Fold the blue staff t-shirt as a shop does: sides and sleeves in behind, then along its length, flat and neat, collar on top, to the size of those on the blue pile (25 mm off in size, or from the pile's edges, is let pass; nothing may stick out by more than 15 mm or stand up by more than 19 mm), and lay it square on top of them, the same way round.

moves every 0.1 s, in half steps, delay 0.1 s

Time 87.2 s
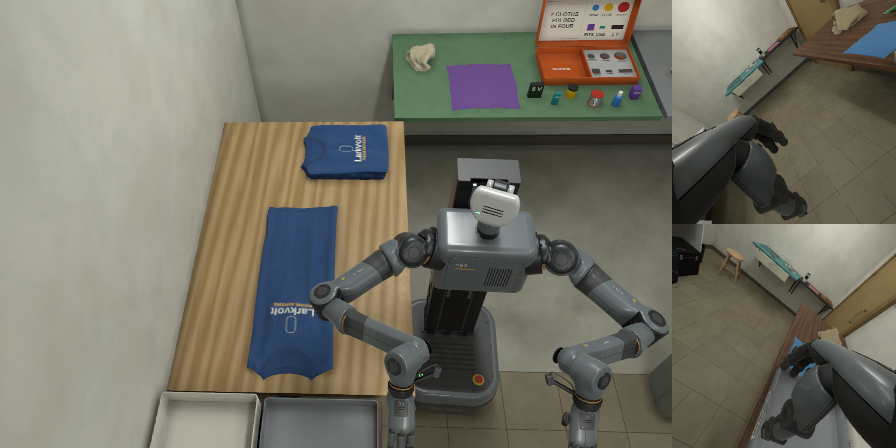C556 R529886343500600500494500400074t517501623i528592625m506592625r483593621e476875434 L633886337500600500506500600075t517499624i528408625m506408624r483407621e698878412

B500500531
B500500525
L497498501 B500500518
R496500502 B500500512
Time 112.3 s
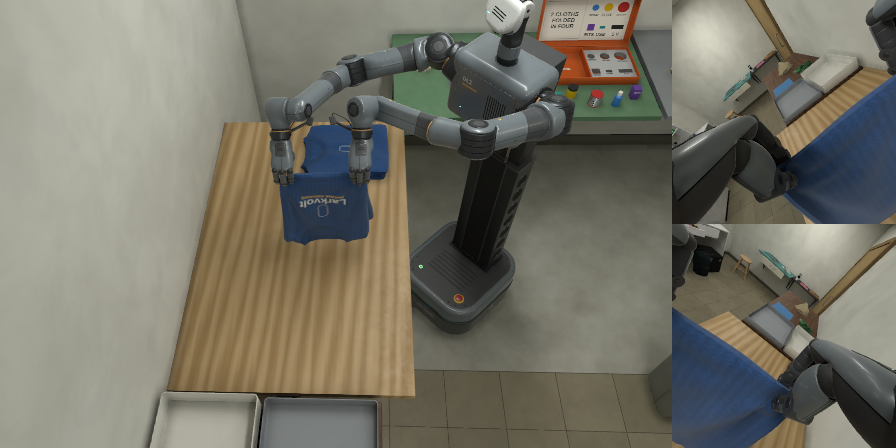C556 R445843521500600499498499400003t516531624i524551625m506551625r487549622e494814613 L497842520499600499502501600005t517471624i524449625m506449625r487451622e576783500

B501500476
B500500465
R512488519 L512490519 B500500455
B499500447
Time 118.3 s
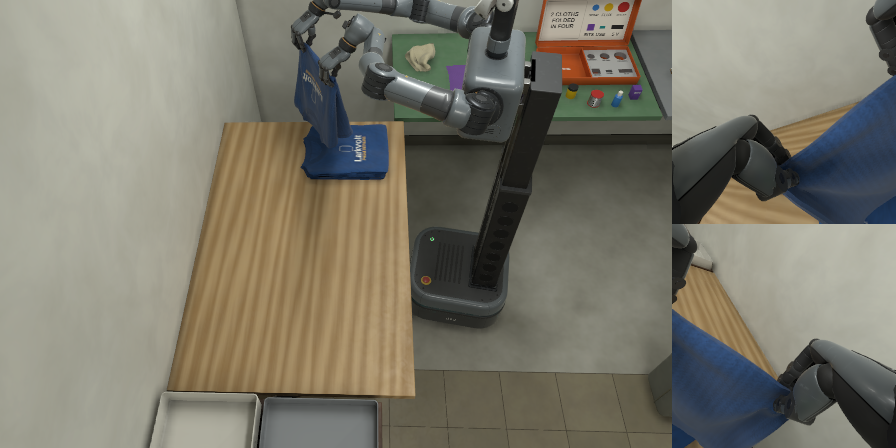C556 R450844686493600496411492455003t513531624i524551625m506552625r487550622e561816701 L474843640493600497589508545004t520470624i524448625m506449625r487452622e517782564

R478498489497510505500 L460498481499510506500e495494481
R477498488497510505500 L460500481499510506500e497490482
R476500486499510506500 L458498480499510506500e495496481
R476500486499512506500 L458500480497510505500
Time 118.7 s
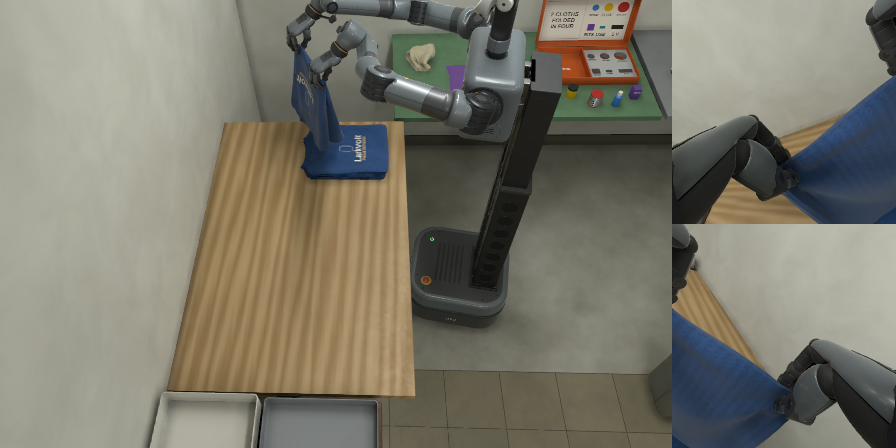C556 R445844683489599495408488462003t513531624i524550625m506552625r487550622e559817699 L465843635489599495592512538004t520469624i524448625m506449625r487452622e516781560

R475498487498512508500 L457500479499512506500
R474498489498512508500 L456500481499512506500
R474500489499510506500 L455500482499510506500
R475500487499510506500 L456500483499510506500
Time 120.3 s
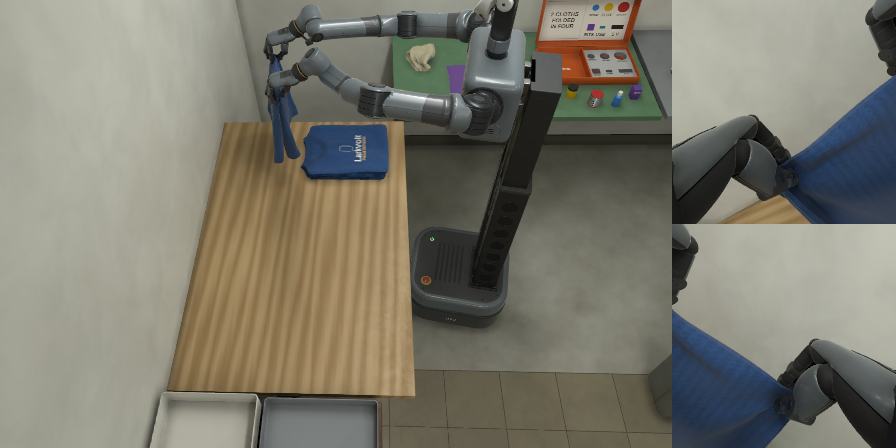C556 R421848674469595497405469491003t512531623i524550625m506552626r487550622e548820684 L426847622470595497595530508004t521469624i524448625m506449625r487452622e513788550

R479508492499508506500 L466508494500508507500
R481510493500508504500t508532488 L467510492500508504500
R481508493500506504500 L469508493500506504500
R481506496501506505500 L471506494501506505500
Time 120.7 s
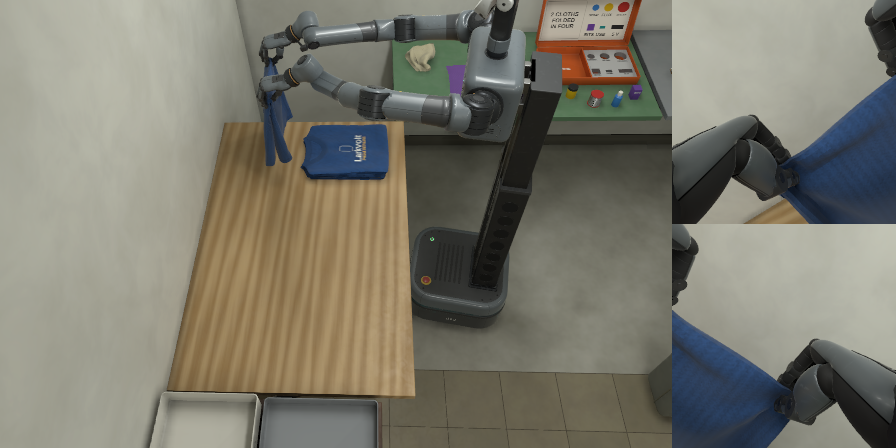C556 R416850672466594499406466497003t512532623i524550625m506552626r487550622e545820679 L418849620466594499594534503004t521469624i524448625m506449625r487452622e513791551

R482506494501506505500 L474506496501506505500
R485506494500506504500 L477506496
R489506496 L481504496501504503500
R489504498501504503500t508532487 L486504496501504503500
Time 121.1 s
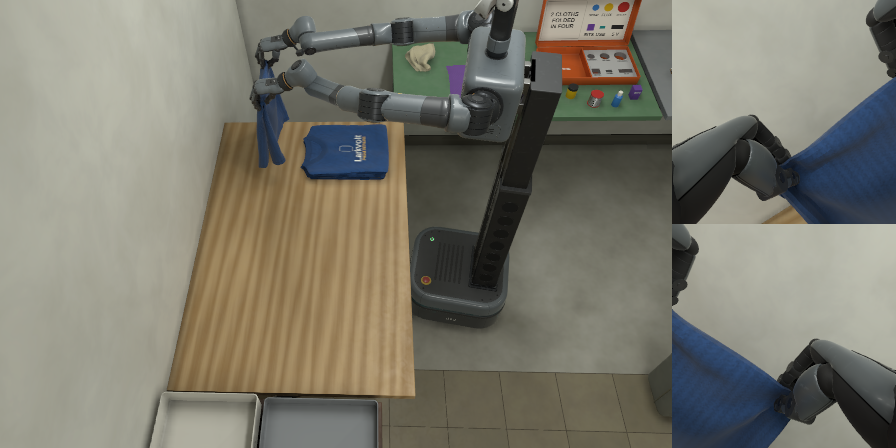C556 R412851671463593500407463500003t512532624i524550625m506552626r487550622e543819673 L412850620464593500593536500004t521469624i524448625m506449625r487452622e513794552

R494502499 L492502498
hold
hold
R502498501 L502498501
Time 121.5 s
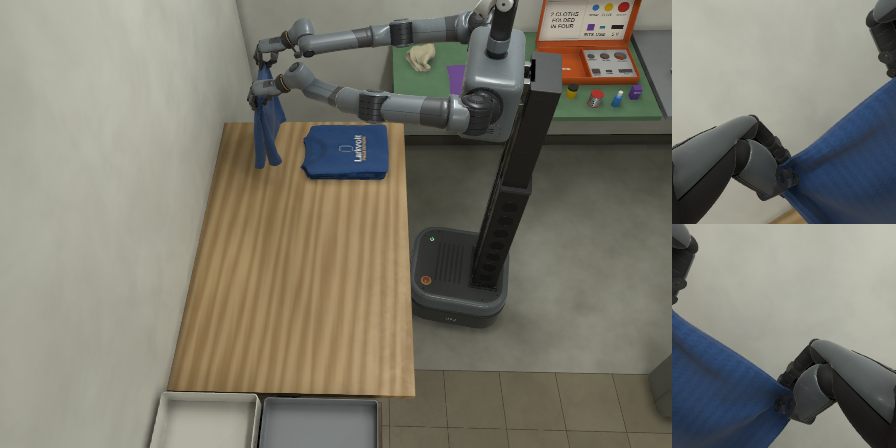C556 R411852671462593501407462501003t512532624i524550625m506552626r487551622e541819671 L411851619463593501593537499004t521469624i524448625m506449625r487452622e513796553

hold
hold
hold
hold
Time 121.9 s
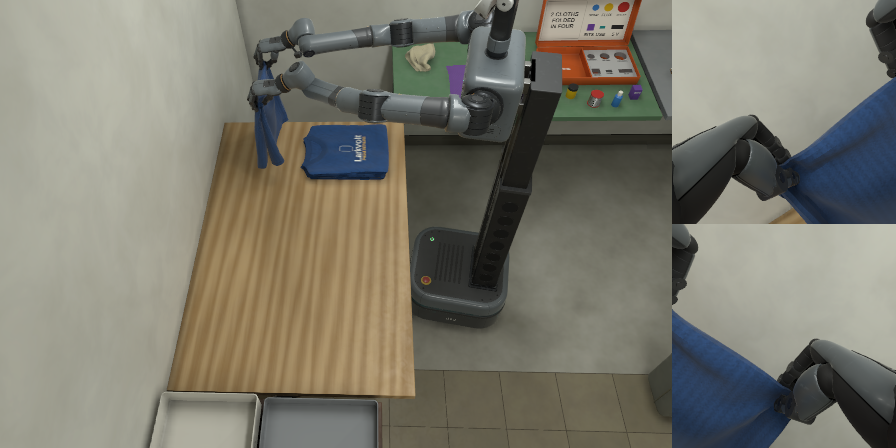C556 R411852671462593501407462501003t512532624i524550625m506552626r487551622e541819671 L411851619463593501593537499004t521469624i524448625m506449625r487452622e513796553

hold
hold
hold
hold
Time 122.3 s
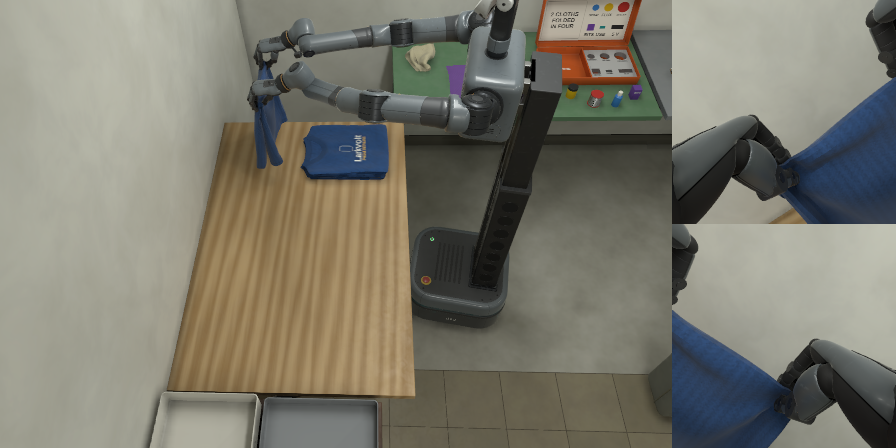C556 R411852671462593501407462501003t512532624i524550625m506552626r487551622e541819671 L411851619463593501593537499004t521469624i524448625m506449625r487452622e513796553

hold
hold
hold
R502508501 L500508500
R502520501 L500518500
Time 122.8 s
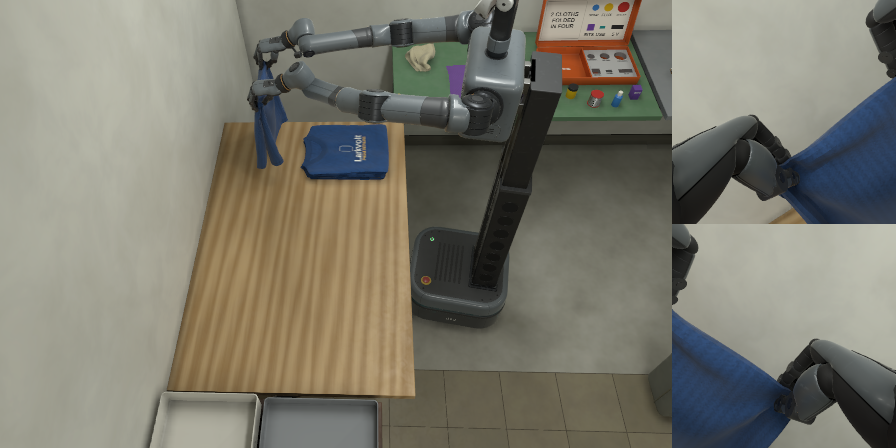C556 R411852671462593501407462501003t512532624i524550625m506552626r487551622e541819671 L411851619463593501593537499004t521469624i524448625m506449625r487452622e513796553

R500528500 L503526499
R500528500 L503530499
R503528499 L503532499e501514505
R504530498 L503530499e500514507
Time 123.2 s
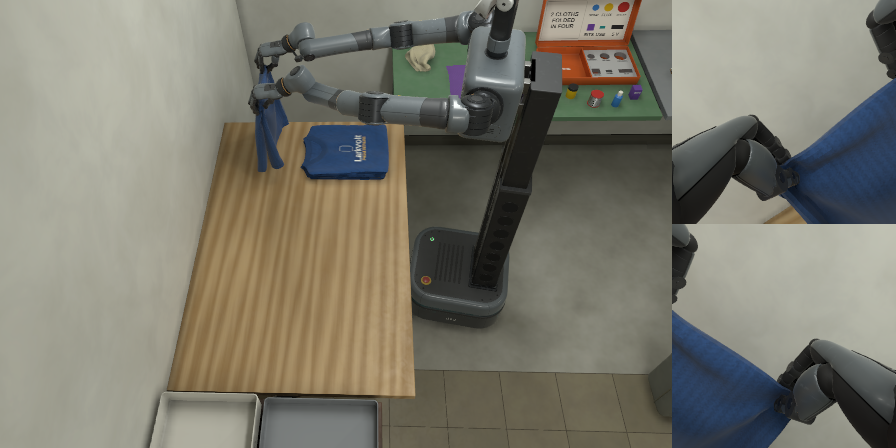C556 R411857671462593501407462502003t512532624i524550625m506552626r487551622e541820669 L411856619463593501593537499004t521469624i524448625m506449625r487452621e513799554

R505532499 L505530499e500516504
R506534501 L505534499e502516504
R506532501 L505532499
R507530500 L507530500
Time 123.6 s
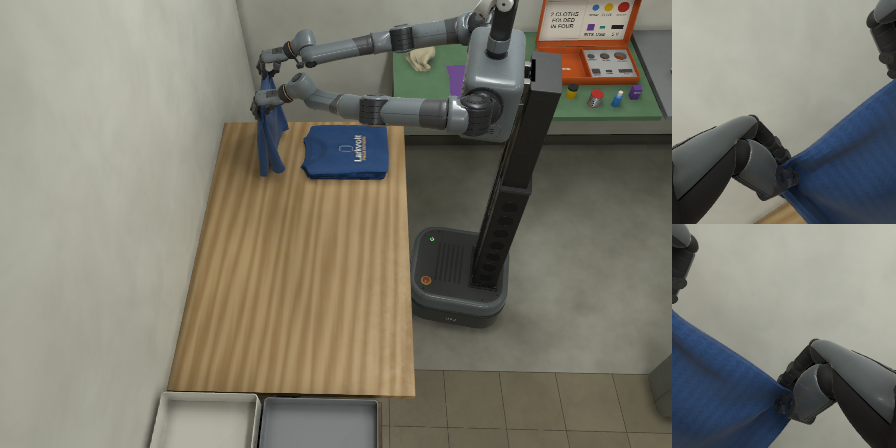C556 R412864671462593501407462502003t512532624i524550625m506552626r487551622e542823668 L411863619463593501593537499004t521469624i524448625m506449625r487452621e513802555

R510526499 L510526499
R512524500 L512524500
R516518500498500499500 L516518500
R523516500 L523516500
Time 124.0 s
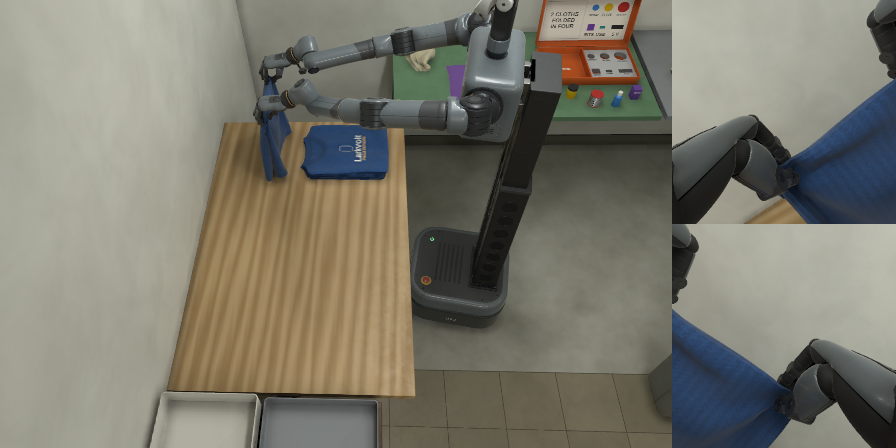C556 R414870671462593501407462501003t512532624i524550625m506552626r487551622e544827669 L413869619463593501593537499004t521469624i524448625m506449625r487452621e514806555

R532512501501500498500 L533514499
R542512500499500497500 L543512498499500497500
R549510499499500497500e544532552 L550510498e495480474
R554508500499500497500 L552508499499500497500
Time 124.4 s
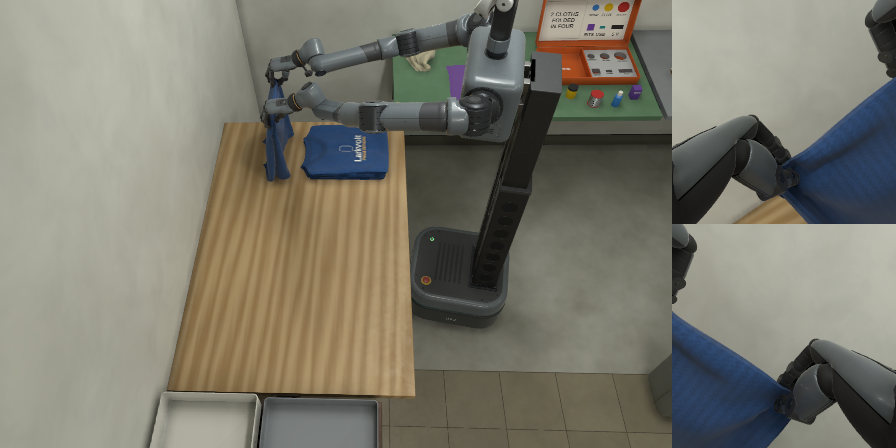C556 R421874671464593501407464501003t512532624i524550625m506552626r487551622e550833676 L420873619463593501593537499004t521469624i524448625m506449625r487452621e513805551

R554508500 L552508499500500496500
R551510500499500497500 L549508499
R548510498 L548510498499502497500
R545510499499500497500 L546510497499502497500
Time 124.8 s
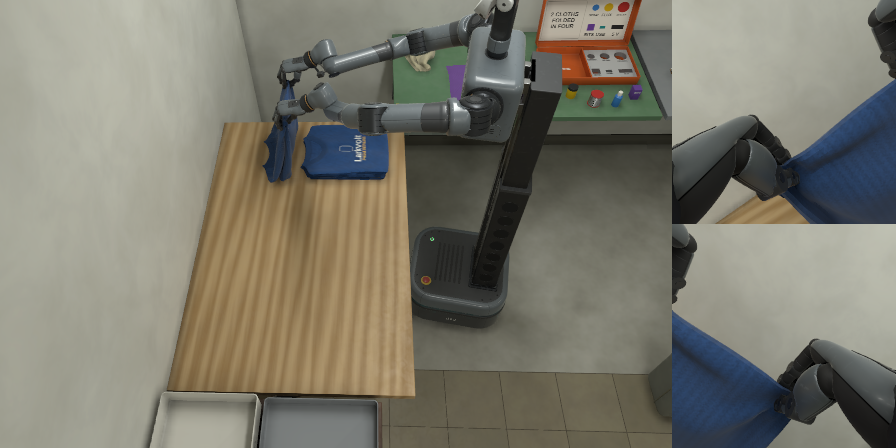C556 R432876671465594501406465502003t512532624i524550625m506552626r487551622e560840685 L431875619465594501594535499004t521469624i524448625m506449625r487452621e512802545

R547510500500500496500 L548510498499500497500e499492486
R547510500 L548510498499500497500e499490490
R547508500 L547508500499500497500
R547508500499500497500 L546508497499500497500
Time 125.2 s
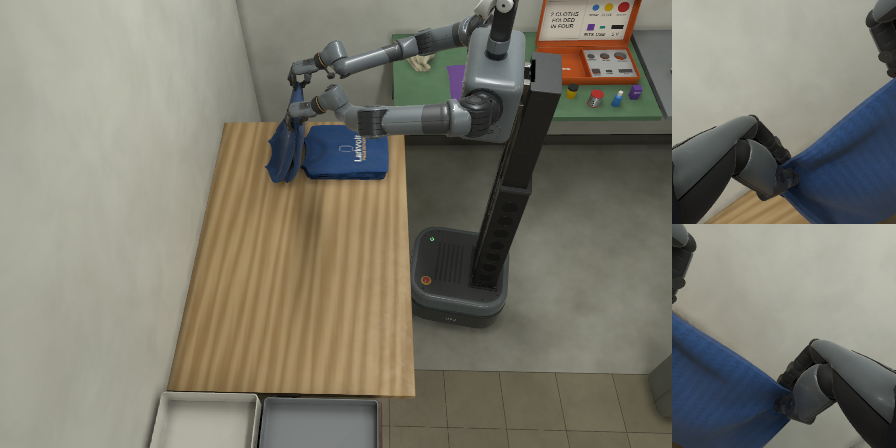C556 R442878671467594501406467502003t512532624i524550625m506552626r487551622e568844691 L441877619467594501594533498004t521469624i524448625m506449625r487452621e512801542

R548510498 L546510497499500497500
R543510498 L545510499499500497500
R542512500499500497500 L543512498499500497500e499496497
R542512500 L540514499499500497500
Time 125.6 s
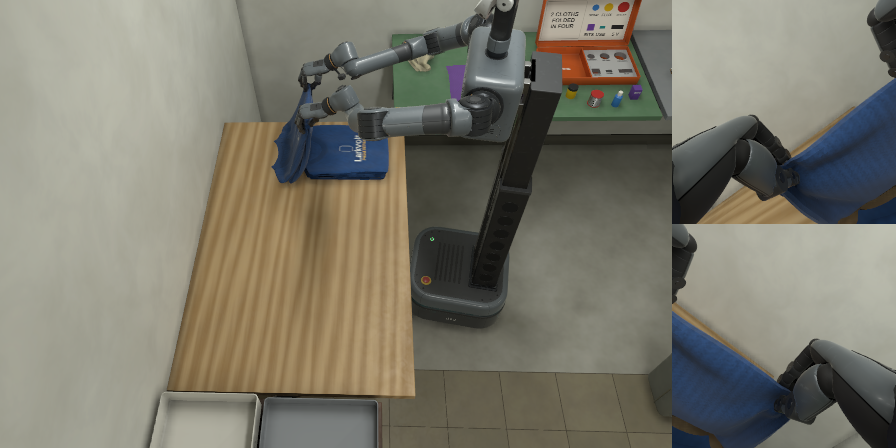C556 R452880670468595501405468502003t512532624i524550625m506552626r487551622e577847694 L451879619469595501595531499004t521469624i524448625m506449625r487452621e512801539

R540514499499500497500 L540514499499500497500
R538516499 L540514499499500497500
R536514498501500498500 L538514499499500497500
R536516498502500497500 L536516498499500497500
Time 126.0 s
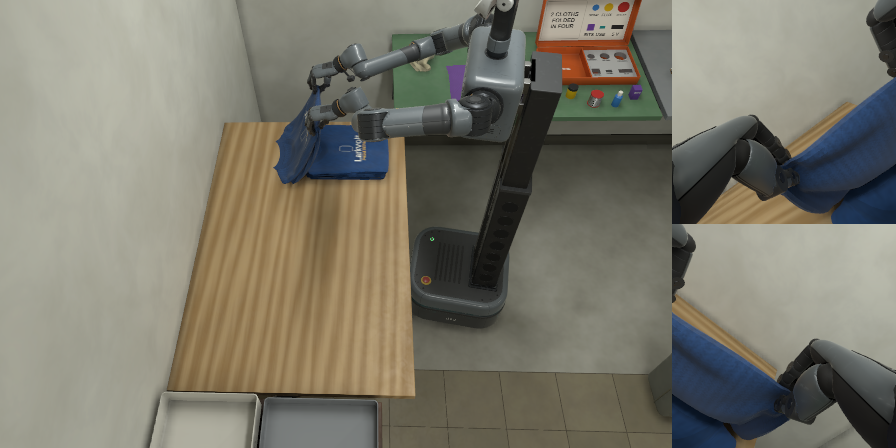C556 R461883670470595500405470502003t512532624i524550625m506552626r487551622e584849697 L460883619470595501595530499004t521469624i524448625m506449624r487452621e512801538

R535516500 L533516499
R533516499499500497500 L533516499499500497500e500504504
R531514500 L532516498
R529514501499500497500 L531514500
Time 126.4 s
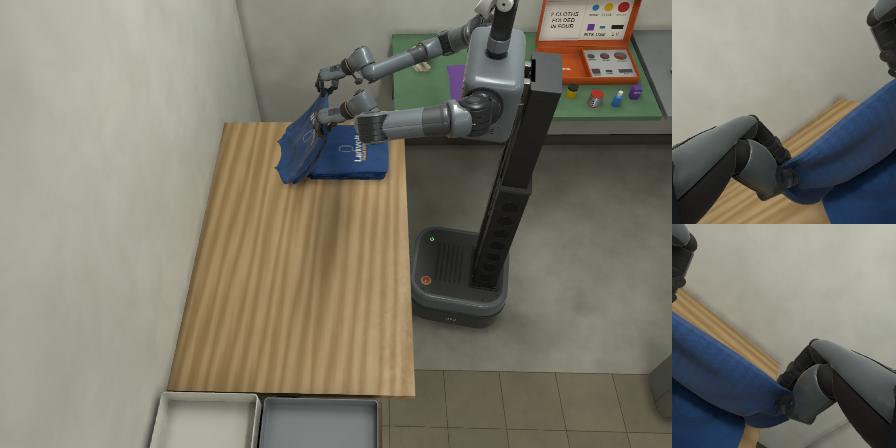C556 R468887670472596501404472502003t512532624i524550625m506552626r487551622e591851698 L468886618472596500596528499004t521469624i524448625m506449624r487452622e512803538

R528514500e522496511 L528514500499500497500
R524514498499500497500e521498508 L524514498
R522514499e519502504 L523512497
R522512499 L522512499501502498500
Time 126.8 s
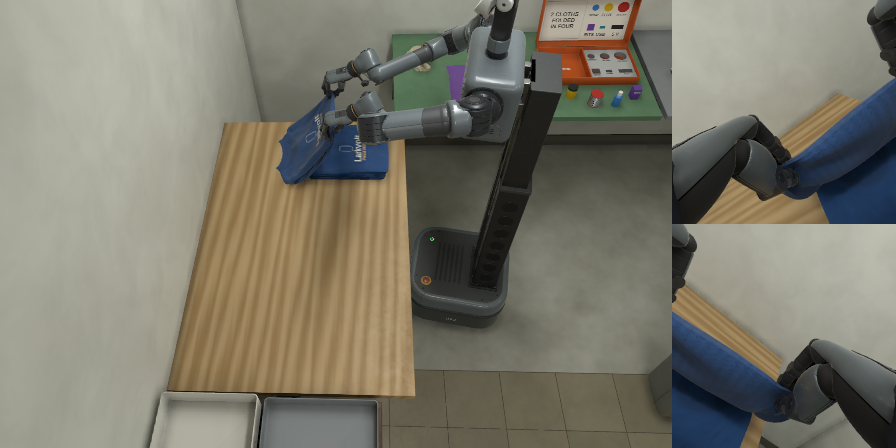C556 R474890670473596500404473502003t512532624i524550625m506552626r487551622e596851700 L473889618473596500596527499004t521469624i524448625m506449624r487452622e512805539

R519510500 L519510500
R516508500 L514508499
R509504501501500498500 L510506499
R503502499
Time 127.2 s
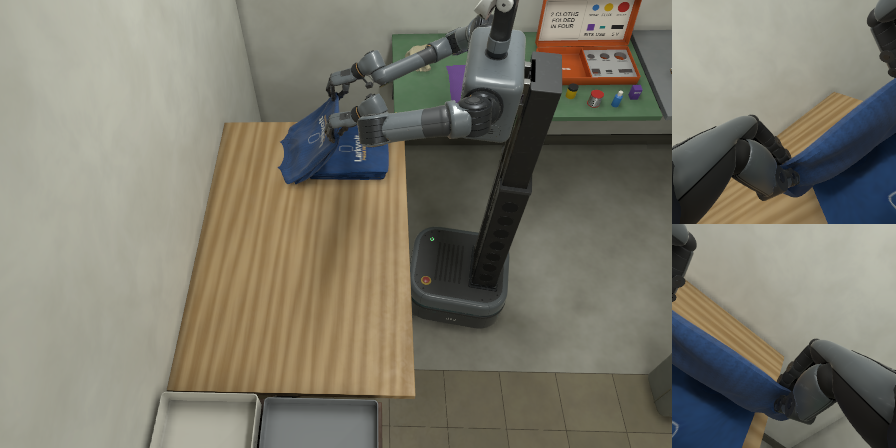C556 R478893670473596500404473502003t512532624i524550625m506552626r487551622e599851700 L477892618474596501596526498004t521469624i524448625m506449624r487452622e512806538

hold
hold
hold
hold
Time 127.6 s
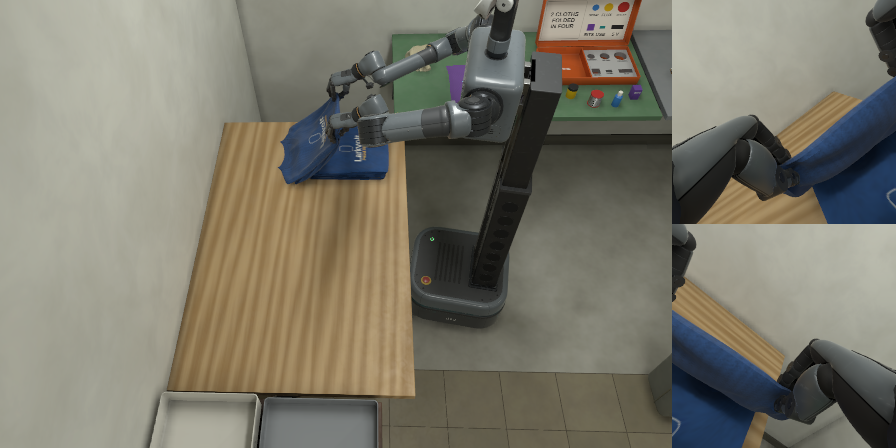C556 R479893670474597501403474501003t512532624i524550625m506552626r487550622e599851700 L478892618474596501596526498004t521469624i524448625m506449624r487452622e512807538

R503498499
R503496499 L501498498
hold
hold
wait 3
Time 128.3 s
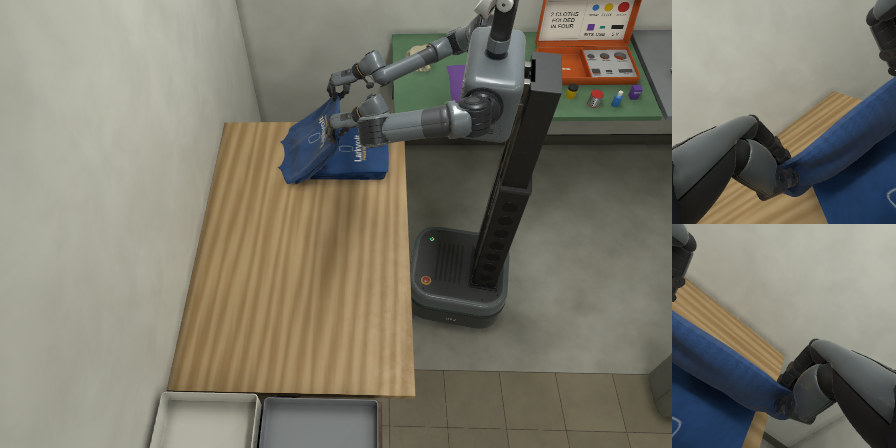C556 R479893670474597501403474501003t512532624i524550625m506552626r487550622e599851700 L478892618474596501596526498004t521469624i524448625m506449624r487452622e512807538

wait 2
R505504499 L505504499
R512510500 L512508500
R516512500 L516512500
R518514501 L517514499e500504507
R519518500 L519516500
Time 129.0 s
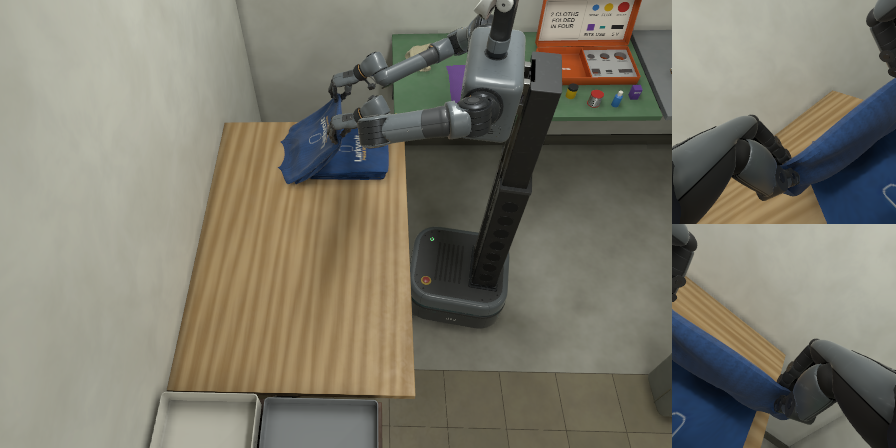C556 R481894670474597501403474501003t512532624i524550625m506552626r487550622e601852700 L480894618474597501597526498004t521469624i524448625m506449624r487452622e513808539

R522518499 L521518501
R523520500 L524522498
R525522501499500502500 L524522498
R526524499 L526524499
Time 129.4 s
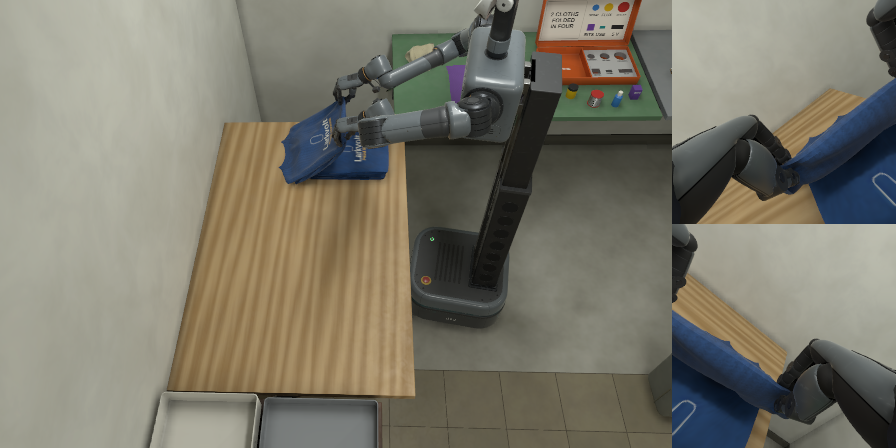C556 R485899670474597501403474501003t512532624i524550625m506552626r487550622e606853699 L484898618474596501596526498004t521469624i524448625m506449624r487452622e513810540

R527524498 L527524498
R529526499 L530526497
R531526500 L531526500499500502500e505518515
R531528500 L531528500e506520517
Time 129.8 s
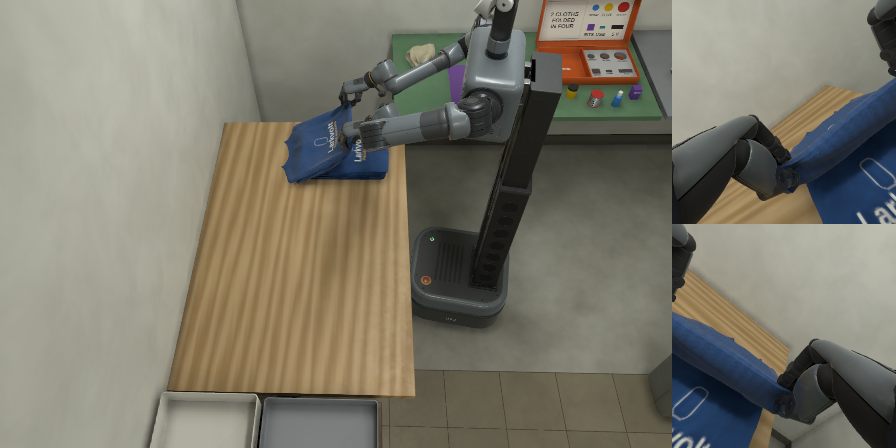C556 R491904670473596500404473501003t512532624i524550625m506552626r487550622e612855698 L490903618474596501596526498004t521469624i524448625m506449624r487452621e514815541

R531530500 L531530500e506522513
R531530500501500503500 L532530498e507524511
R531528500 L532528498
R532530501 L532528498501500503500
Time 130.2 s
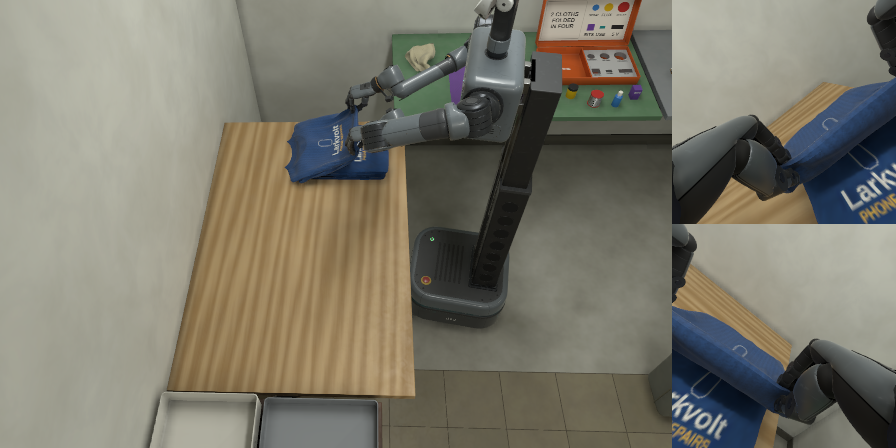C556 R498910670472596500404472501003t512532624i524550625m506552626r487550622e619857695 L497910618473596500596527498004t521469624i524448625m506449624r487452621e515820544

R529530501499500502500 L531530500
R529532501 L531532500501500503500
R529530501501500503500 L531530500
R529530501 L529528499499500502500e511522516
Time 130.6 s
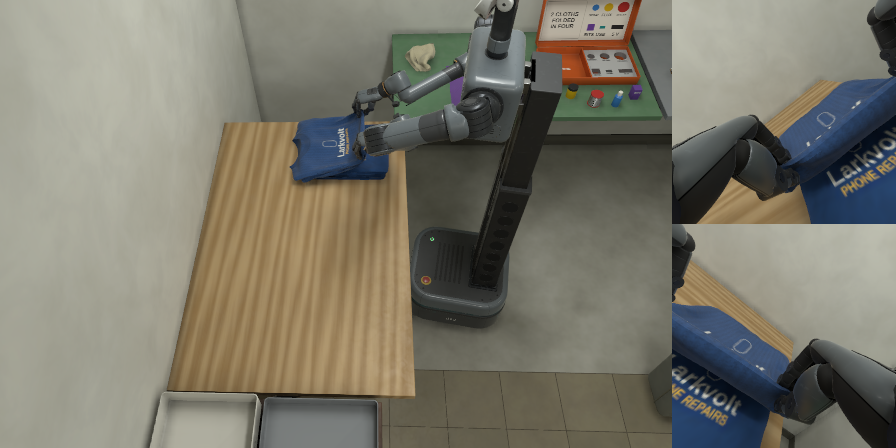C556 R504917670471596500404471501003t512532624i524550625m506552626r487550622e625859691 L503916618471596501596529499004t521469624i524448625m506449624r487452621e518826547

R529530499501502503500 L529528499499500502500e512522519
R529528499 L529528499e512524514
R528526500499500502500 L529526499499500502500e514526508
R528524500 L526524499e517532499
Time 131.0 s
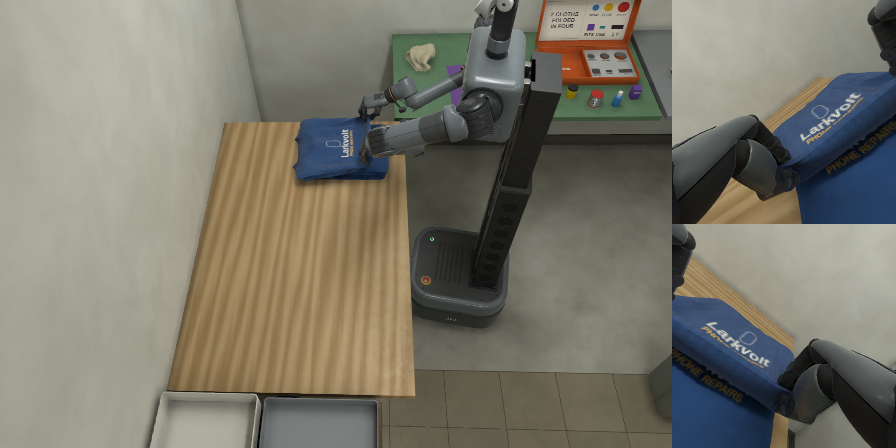C556 R510923670469595501405469502003t512532624i524550625m506552626r487551622e632861685 L510922618470595500595530499004t521469624i524448625m506449624r487452621e520831550

R525522501 L523522500e520536491
R523518500 L526520499e517530494
R523516500 L524518498
R523516500 L522516499
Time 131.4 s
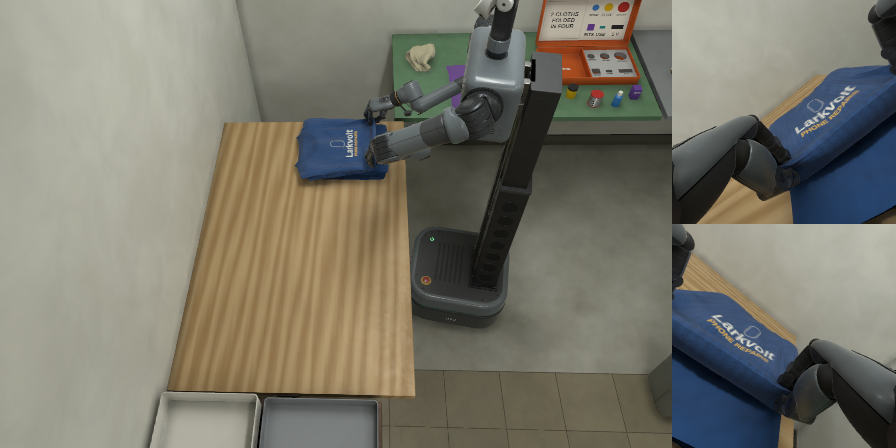C556 R516928670469595500405469501003t512532624i524550625m506552626r487551622e637862681 L515927618469595500595531499004t521469624i524448625m506449624r487452622e524838549

R521514501 L519512500
R518512501 L519512500
R514510499 L517510499
R510508499 L510506499
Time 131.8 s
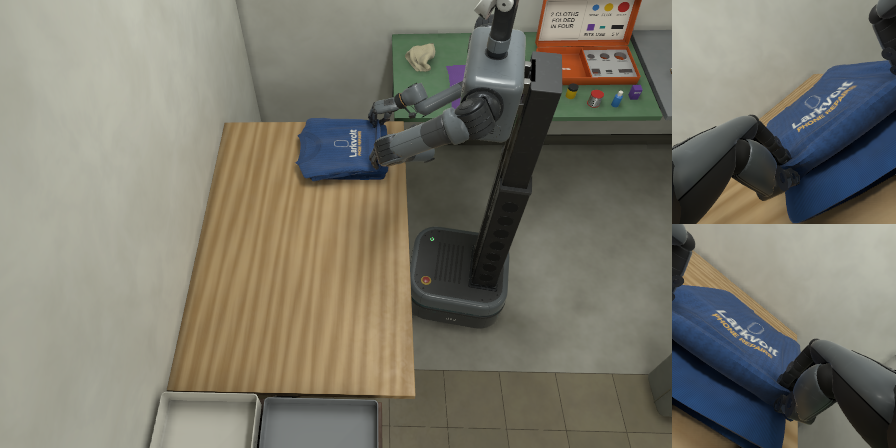C556 R520931670469595500405469501003t512532624i524550625m506552626r487550622e640862678 L519930618469595500595531499004t521469624i524448625m506449624r487452622e526841550

Lt500469488
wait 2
Lm500509496
hold
Lt500469487
Lm500510495
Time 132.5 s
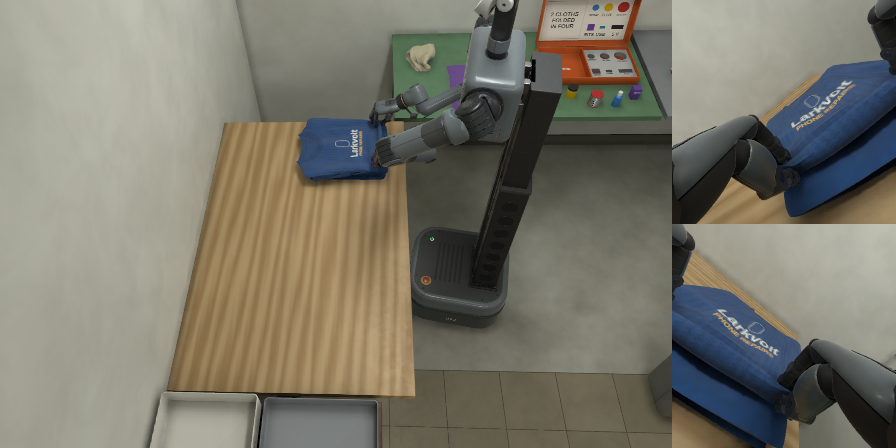C556 R521931669468595500405468501003t512531624i524550625m506552626r487550622e641862677 L520931618469595500595531499004t521469624i524448625m506450625r487452622e527842550

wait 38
R503502502 L503500499
R506498501 L504498500500500500500
R506498501500500500500 L507498500
R507498500 L510498499
R509498501501500503500 L510498499502500501500
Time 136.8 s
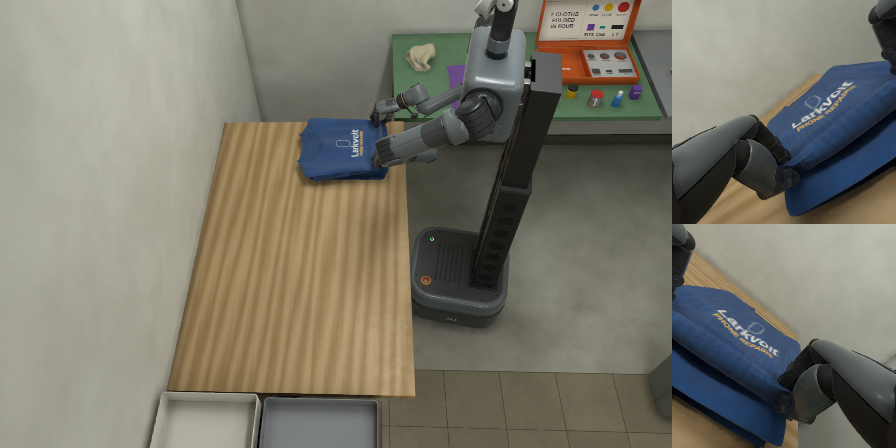C556 R522931669469595500405469501003t512532624i524550625m506552626r487550622e642862677 L521930618468595500595532499004t521469624i524448625m506450625r487452622e527842550

R511498502 L510500499501500503500
R512500500 L510500499
R512500500501500503500 L510500499499500502500e508510498
R511502502 L509500501e511516493
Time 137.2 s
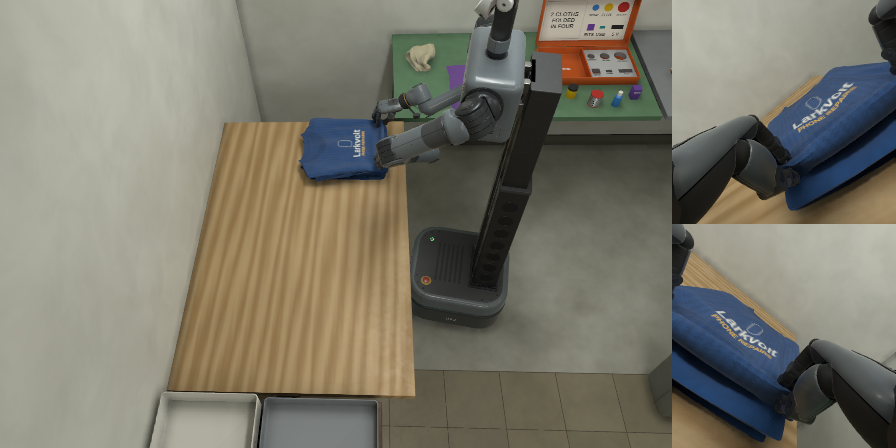C556 R524931669467594500406467501003t512532624i524550625m506552626r487550622e644862676 L523930618467594501594533499004t521469624i524448625m506450625r487452622e528843551

R509502501 L507500500501500503500e510516492
L505502499e506510494
hold
hold
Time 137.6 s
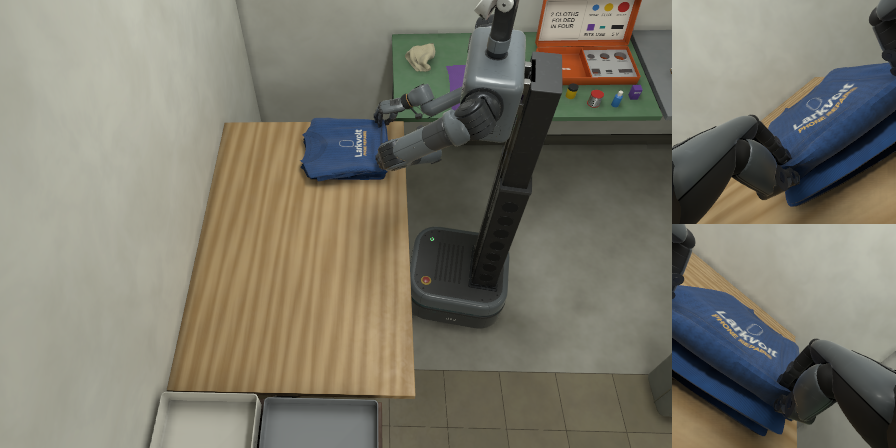C556 R525931669466594501406466501003t512532624i524550625m506552626r487550622e646862674 L525930618466594501594534499004t521469624i524448625m506450625r487452622e529846549

hold
hold
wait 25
R502498501499500506500 L500500500500500504500
R502498501500500512500 L502498501499500509500
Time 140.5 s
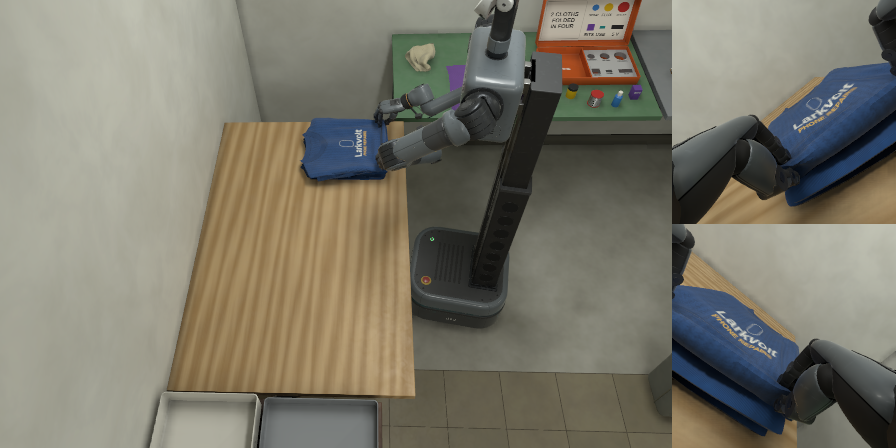C556 R525931669466594500406466501003t512532624i524550625m506552626r487550622e646862674 L524930618465594501594535499004t521469624i524448625m506450625r487452622e529846549

R503498499501500514500 L503498499499500513500
R503496499501500514500 L503498499500500516500e517518503
R502496501501502514500 L501496498501500517500
R502496501500502516500 L500496500501500517500e520520498
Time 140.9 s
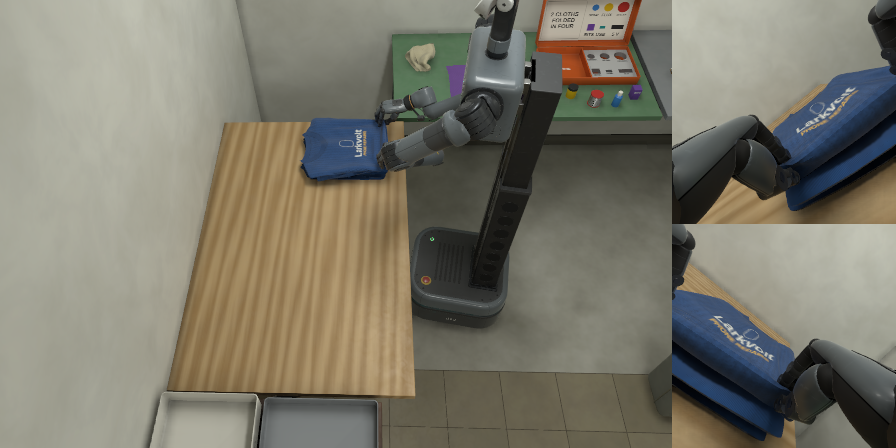C556 R525930669456590501410456501003t512532624i524550625m506552626r487550622e648864664 L525929618456590500590544499003t521469624i524448625m506449625r487452622e532848551

R502498501501500514500 L502498501501502514500
R503500502502500513500 L501498498500500512500e515516498
hold
L500500500
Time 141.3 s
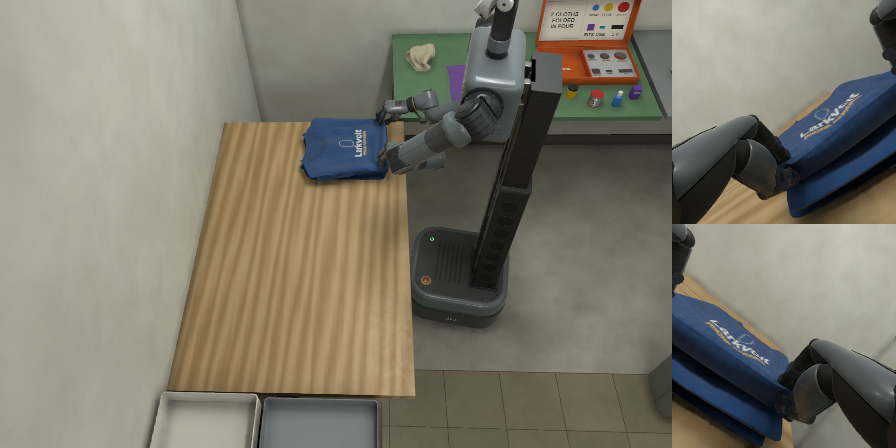C556 R525929669447585501415447501003t512532624i524550625m506552626r487550622e648866653 L525928618447585501585553499003t521468624i524447626m506449625r487452622e536852551

hold
hold
R500498500
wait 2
L498502499
